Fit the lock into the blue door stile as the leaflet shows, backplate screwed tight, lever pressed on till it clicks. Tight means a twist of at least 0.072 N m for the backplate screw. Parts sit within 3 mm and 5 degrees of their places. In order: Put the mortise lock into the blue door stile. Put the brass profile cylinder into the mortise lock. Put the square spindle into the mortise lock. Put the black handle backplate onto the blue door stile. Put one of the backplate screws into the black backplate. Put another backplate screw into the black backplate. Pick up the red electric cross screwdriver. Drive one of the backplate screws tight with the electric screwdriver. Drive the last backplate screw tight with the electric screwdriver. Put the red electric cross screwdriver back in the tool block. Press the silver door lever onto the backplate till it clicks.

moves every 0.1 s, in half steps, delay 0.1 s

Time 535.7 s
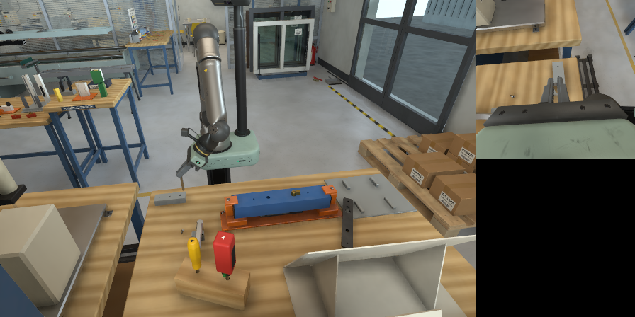C533 R440644454430571491487500599007e469538522

R610474469
R613476468
R614480470e527518457
R614484470500502500500e530522454
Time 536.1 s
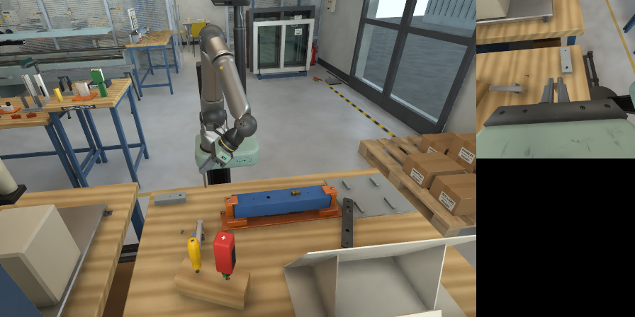C533 R464637447430571491487500599007e475540517

R611484467
R615486468
R615490468
R612494470
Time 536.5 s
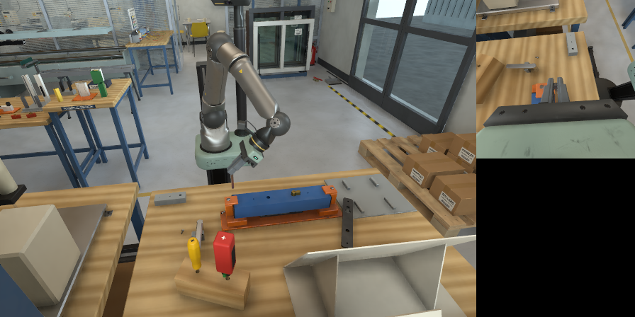C533 R490634440430571492488500599007e484546507

R605500471
R591506474
R562516483
R533524491
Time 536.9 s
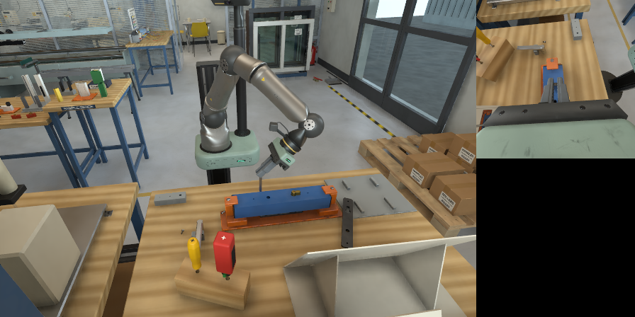C533 R513633434430571492489500599007e496556497

R514516497
hold
hold
hold
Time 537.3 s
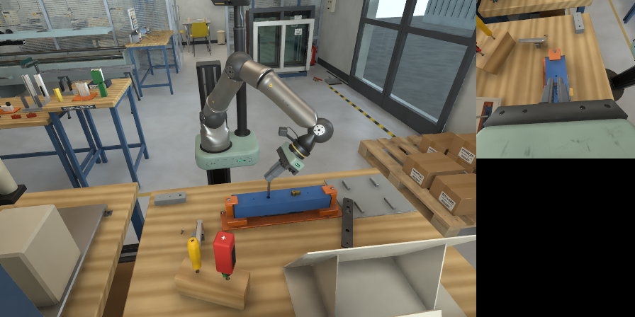C533 R518637433430571492488500599007e499559495

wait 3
R499504497
R497510497
R497516497
R500522500
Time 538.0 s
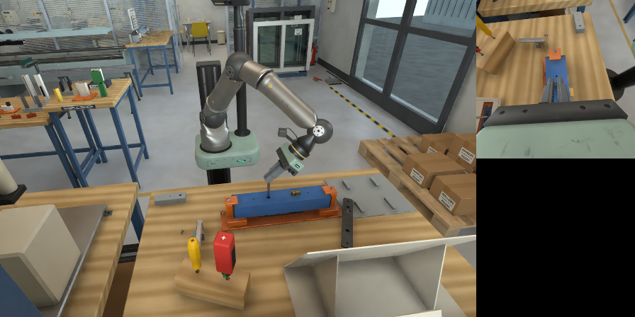C533 R518638432430571492488500599007e499559494

R500526500
R498528499
R500528500
R500530500
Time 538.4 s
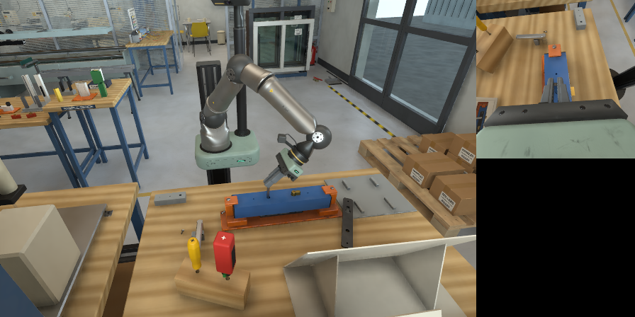C533 R518643432430571492488500599007e500561493

R500536500
R500540500
R498534499
R498522499
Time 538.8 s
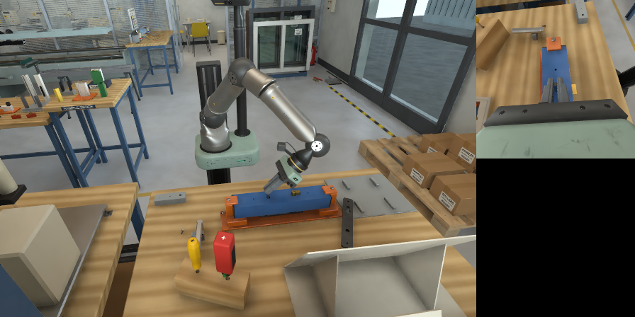C533 R518651432430571492488500599007e501564490

R498510499
hold
R500502500
hold
hold
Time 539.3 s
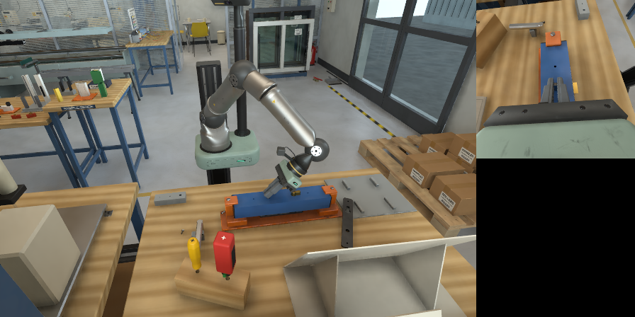C533 R518654432430571492488500599007e502565490

R498500499499500502515
R498498499
hold
hold
hold
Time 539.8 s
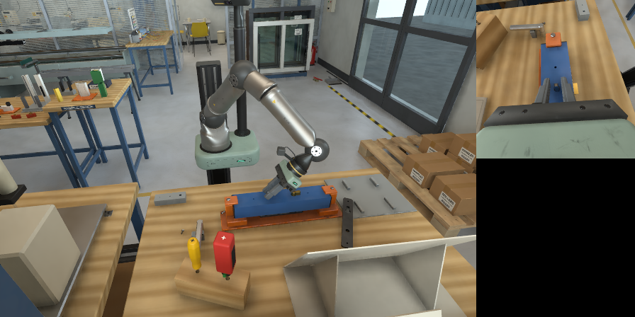C533 R517654432430571492488500599022e502565490

R502478501500500500532
R504456500
R516448497501494498500
R533454491503484497500
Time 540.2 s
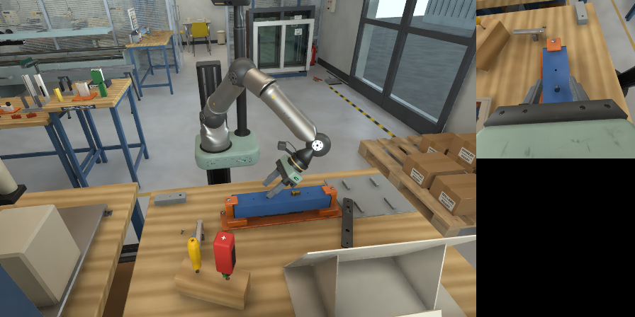C533 R518648432430571491488500599054e501563491

R563476485503472497500
R589498480504460495500
R603510477504452495500
R605516476504450495500
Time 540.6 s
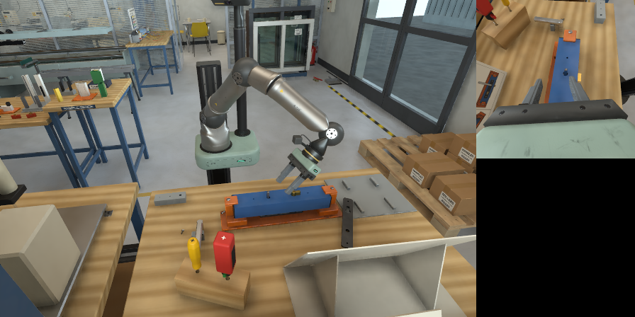C533 R534644428436573477464498593054e505564493

R610520475504450495500
R610522475506450496500e532536489
R611524478506450496500
R609526477506450496500
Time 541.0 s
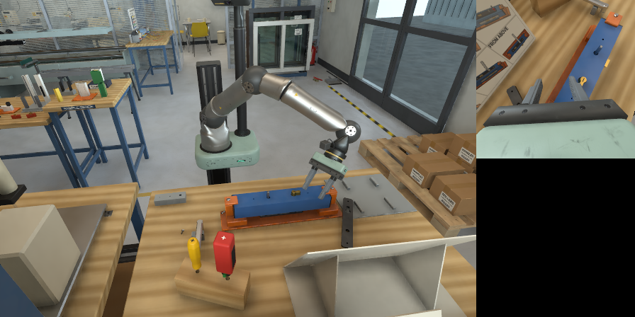C533 R558648423451577458431496573054e513571491

R610526480508450497500
R604526479508454497500
R587528484505460498500
R566530489503470499500
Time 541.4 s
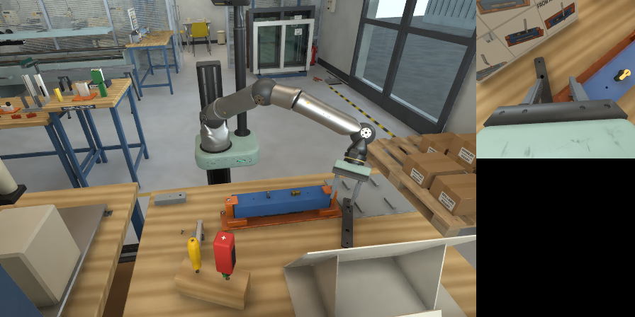C533 R582653419470580449410494544054e521581490

R539536493501482498500
R512538496
R501524498
hold
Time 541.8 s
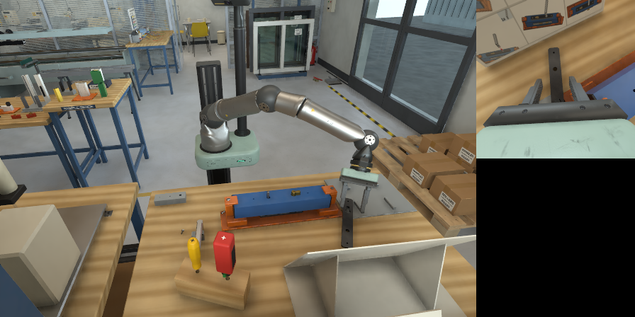C533 R589661418476581446406494534054e525587489

hold
hold
hold
R495516490502500501500
R489534479
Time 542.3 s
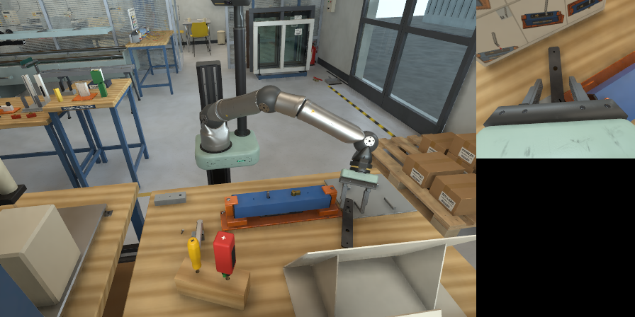C533 R589661418476581446406494533054e526588488

R486546469
R486548469501498498500
R490540475
R492530482
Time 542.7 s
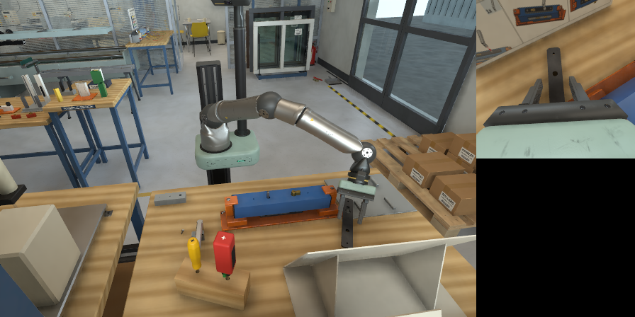C533 R586670412476581447406494533054e525593485

R495514490
hold
R500500500
hold
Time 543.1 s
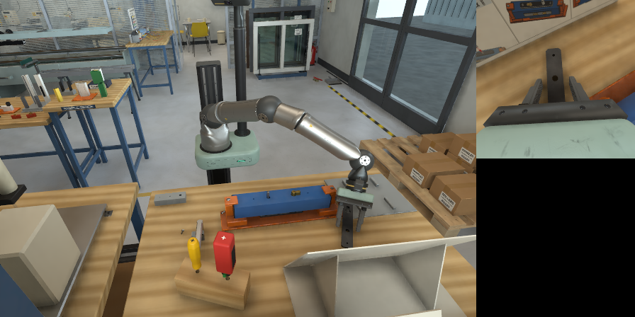C533 R585674409477582447406494533054e525595484

hold
hold
R500500500500500500460
R500500500500500500460
R500500500500500500467
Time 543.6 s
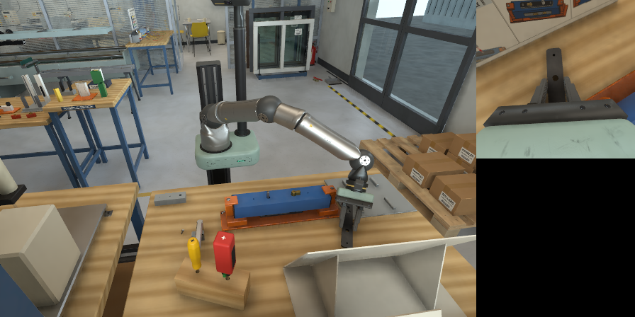C533 R585674409477582447406494533033e525595484

hold
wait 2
R500480500
R500456500
R495428502500504500500e485470505
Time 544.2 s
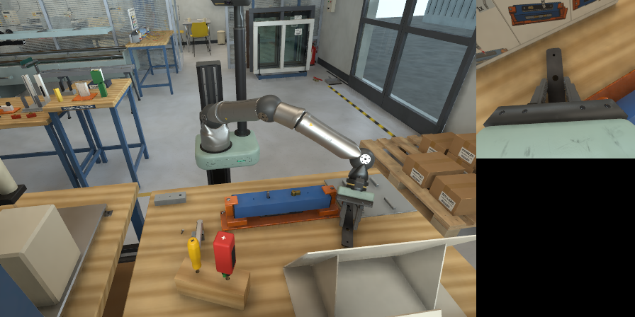C533 R585671409477582447406494532033e525595484

R485410505500508500500e481460506
R461406513500520500500
R438414522498532499500
R419432527498540499500
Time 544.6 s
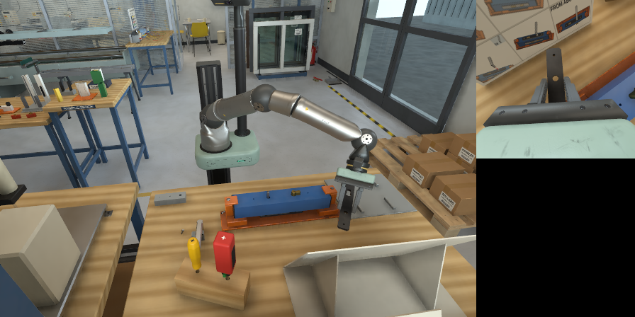C533 R579652411471581449410495543033e521585486

R409450532498546499500
R404464534497550501500
R401474535497552501500
R402484538497550501500
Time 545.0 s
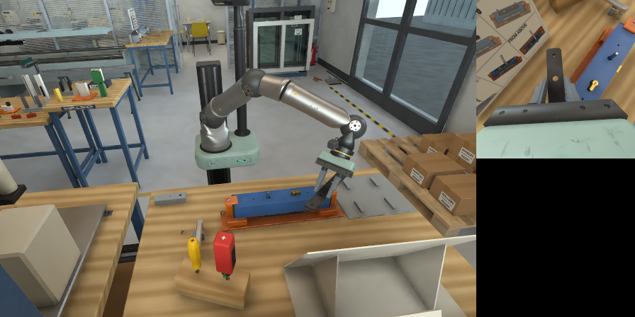C533 R559642418456580460430497571033e512572489

R400490539497552501500
R400498539497552501500
R402504538499552502500
R412512535499548502500
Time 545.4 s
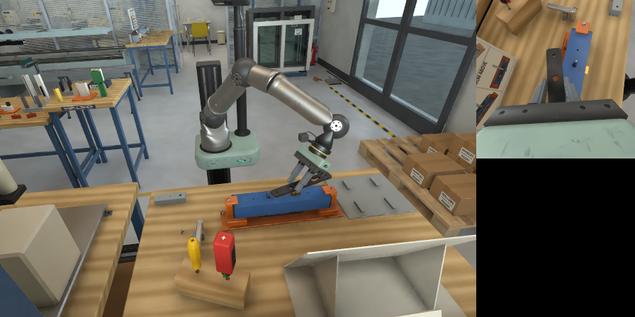C533 R537640427443579478462499593033e504564492

R425520529499540502500
R450528520499526502500
R475530510500514500500e489504489
R492520505500506500500e493506491
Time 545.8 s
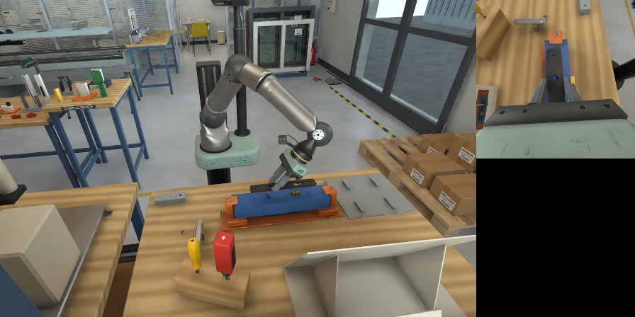C533 R523645432439579493487499599033e498561492

hold
R502500501
hold
hold
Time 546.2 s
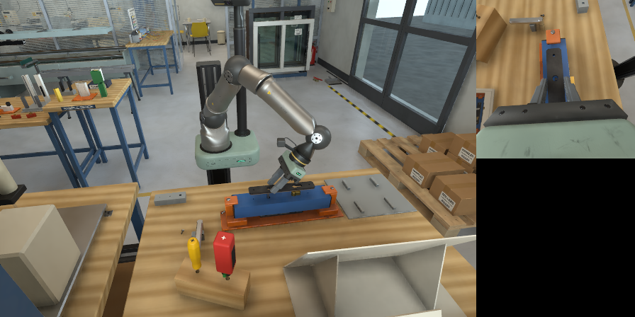C533 R522647433439579493489499599033e498561491

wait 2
R499504502498498499500
R501508503
R502510501
R500514500
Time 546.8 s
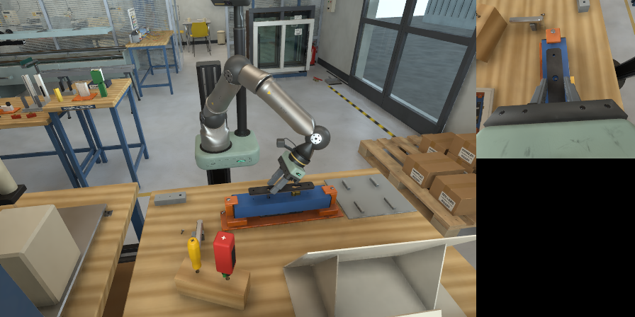C533 R522648433439579492488500599033e498561491

R500516500
R500516500
R500516500
R500516500
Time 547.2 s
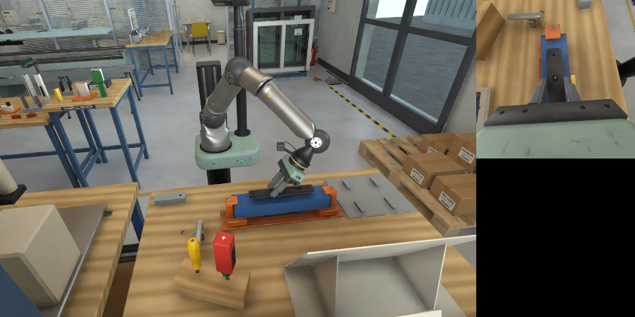C533 R522651433439579492488500599033e498562490

R500518500
R500518500
R500510500
hold
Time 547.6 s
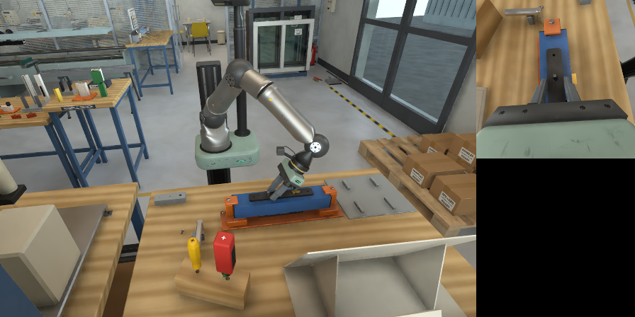C533 R522655433439579492488500599033e499564489

hold
hold
hold
R500502500501500498515
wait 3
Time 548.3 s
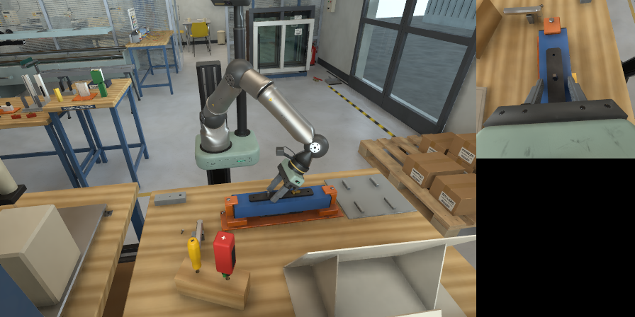C533 R522656433439579492488501599048e499564489

R500498500
hold
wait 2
R500478500
R494454500500504500500
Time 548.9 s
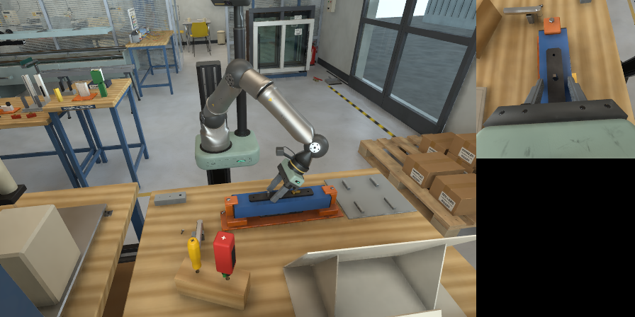C533 R522655433440579492488500599048e499564489

R473446498500518494500
R449452494500534487500
R429468490500548483500
R423486488498556482500
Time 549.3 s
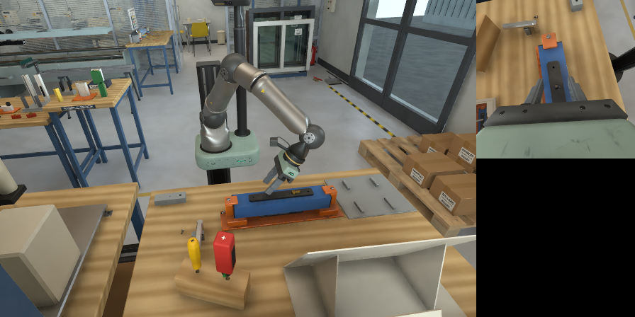C533 R516645432443582500502501600048e493559492

R419498487496558482500
R419504487493558480500
R420508485490558481500
R421512483489558483500
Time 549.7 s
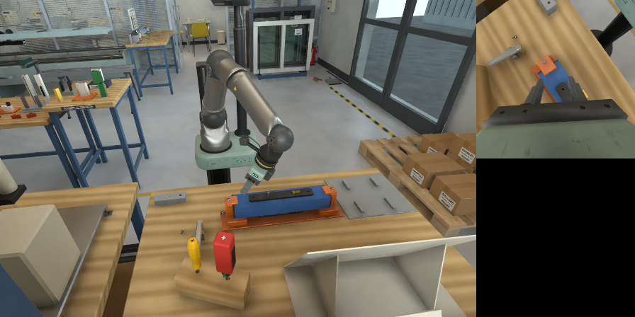C533 R498644430461590519544501590048e481556491

R421516483489558485500
R420516480486558486500
R420516479483558487500
R420518480483558489500
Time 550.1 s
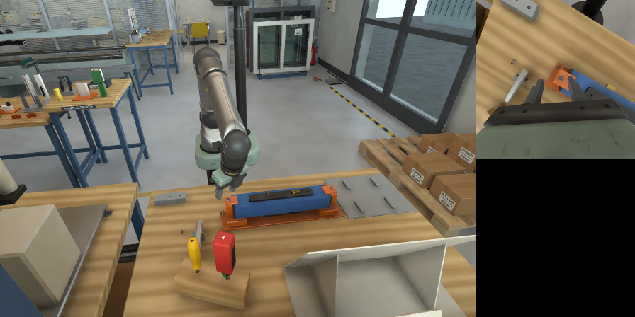C533 R481647425482596523579500561048e470554492

R420522479482556491500
R419524478481556495500
R417526475480558497500
R419530478479556499500
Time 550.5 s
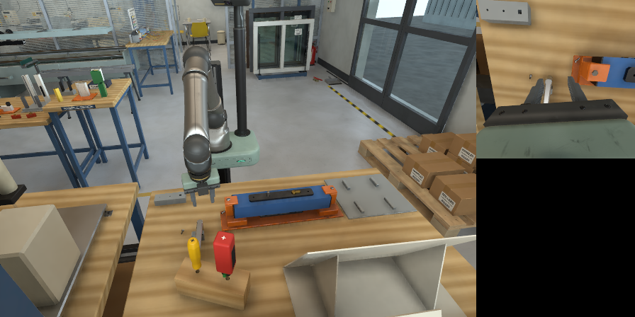C533 R462652421497599514598500520048e462553493

R427540479483548500500
R444546485487538501500
R469548491491520501500
R490542498496506500500
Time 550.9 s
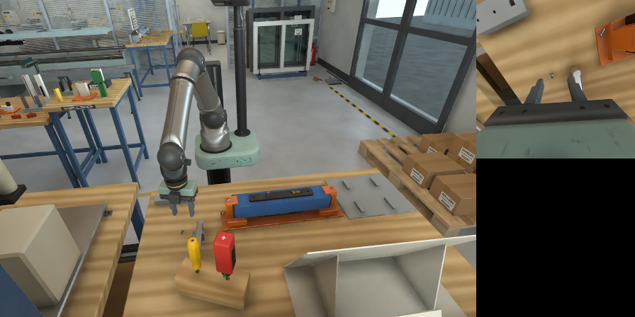C533 R447660416500600502598500482048e457554492

R498526499
hold
hold
hold
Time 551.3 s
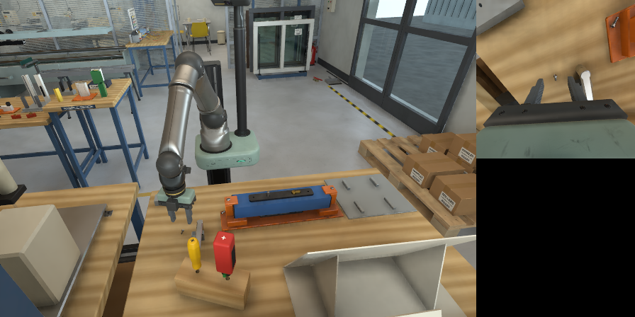C533 R445666416500600500598500480048e456556490

R502500501
hold
hold
hold
R500512500502512501470
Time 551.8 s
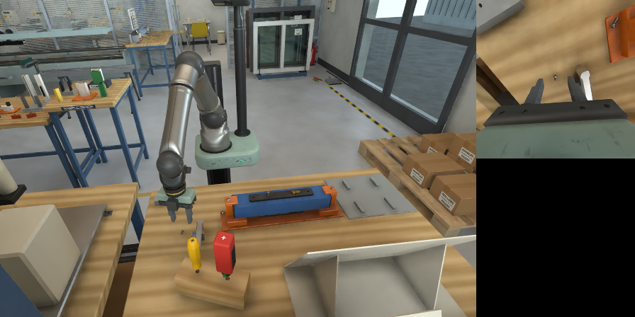C533 R445666416500600500598500480048e456556490

R501526503502522501500
R502540501500518500500
R501548503500508500500
R500542500
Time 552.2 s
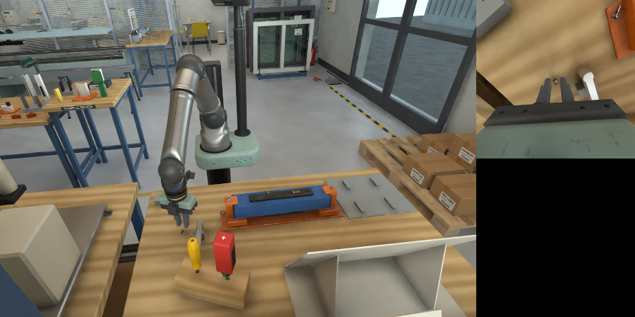C533 R445673416500600500595500468018e457558487

R500526500
hold
hold
R500504500500502500500
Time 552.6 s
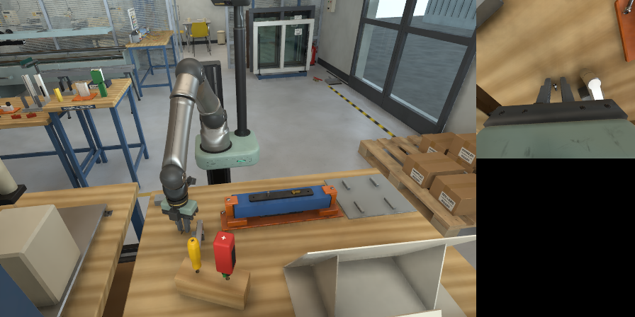C533 R446677416500600500595500468018e457561485

hold
hold
R497502501500488500497
R496500500500478500500
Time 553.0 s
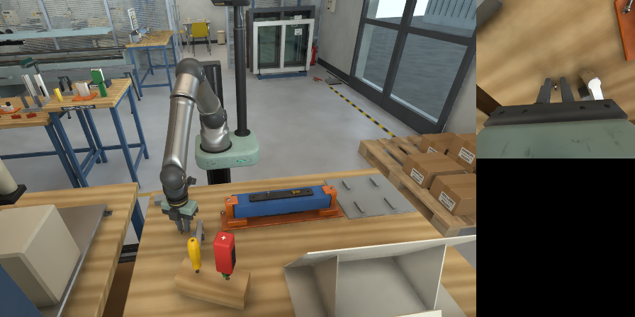C533 R446677416500600500595500469016e457560485

R496500500500484500497
hold
R500500500500500500497
hold
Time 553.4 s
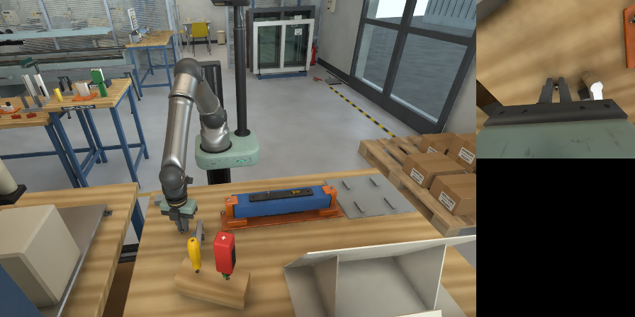C533 R445677416500600500597500478008e455560485

R500500500500500500497
hold
R500496500
R502476501
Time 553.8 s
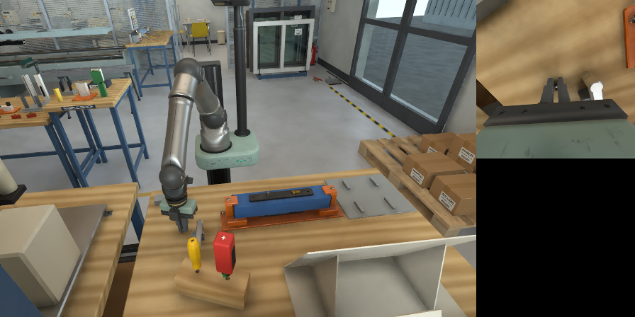C533 R445677416500600500597500478008e455560485

R506454502502496501500
R523434507509480499500
R542426514516464497500
R557432519522454500500
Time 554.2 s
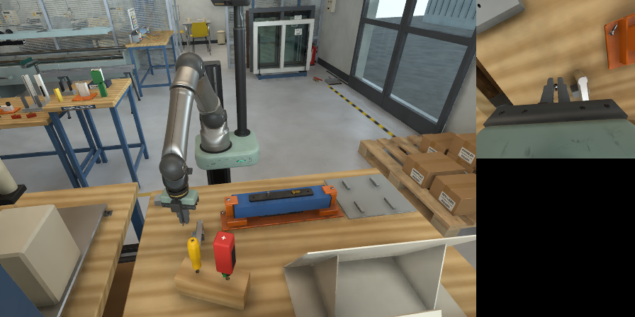C533 R449666417500600504599500488008e456557489

R566446523525446501500
R569460522526442504500
R569466522525442507500
R567472521524442509500
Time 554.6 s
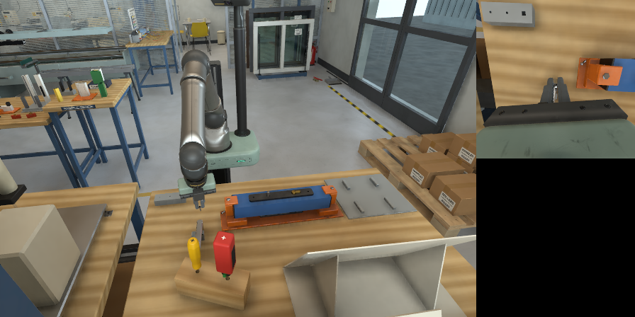C533 R463654422493597521595501530008e461555490

R567474521524440511500
R565476520522440515500
R564478518519442518500
R565482516518442520500e544508495
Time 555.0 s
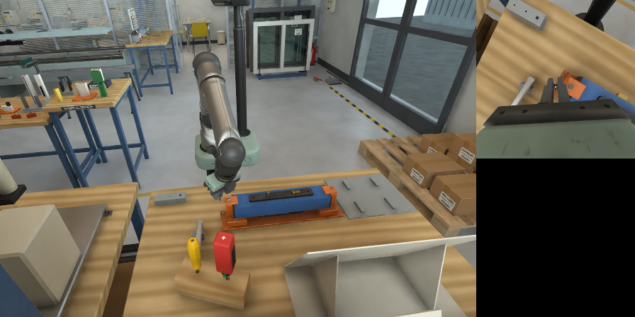C533 R478648427471591530572500570008e471557488

R563484515516442521500
R563484513512442524500
R566484512510440525500
R567486510508440524500
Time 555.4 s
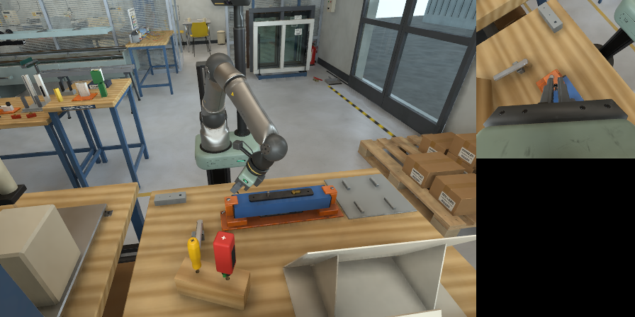C533 R492644430444581520534500594008e482558488

R566488508503442525500
R568490506501442526500
R570492507498440527500
R571492505495440526500
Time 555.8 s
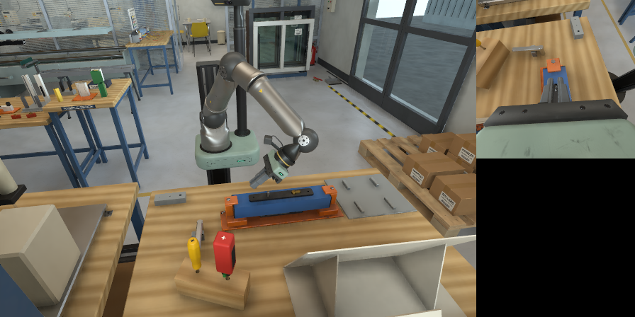C533 R508642432427567491488500599008e494559492

R573492506491440524500
R575494505489440524500
R578496504486440520500
R580498504484442520500
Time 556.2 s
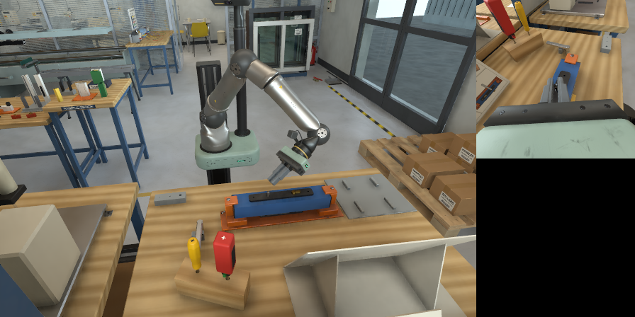C533 R524640433428551452444500583008e503558499

R579500506482442519500
R583506508479440516500
R583510508478440513500e522504515
R578518508479446509500
